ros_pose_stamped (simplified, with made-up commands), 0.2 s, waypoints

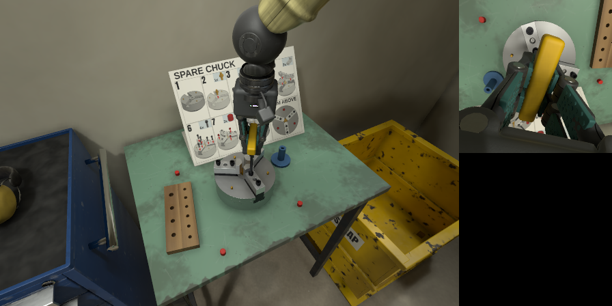R 618 -188 211, 1 2 -100, 63 78 2, 16. Camera 297 52 582, 61 -34 -71, -52 -85 -4
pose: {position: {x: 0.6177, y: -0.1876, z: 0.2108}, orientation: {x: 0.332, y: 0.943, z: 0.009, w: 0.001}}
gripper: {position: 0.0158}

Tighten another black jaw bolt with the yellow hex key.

pose: {position: {x: 0.6145, y: -0.1902, z: 0.2106}, orientation: {x: 0.543, y: 0.840, z: 0.008, w: 0.003}}
gripper: {position: 0.0004}
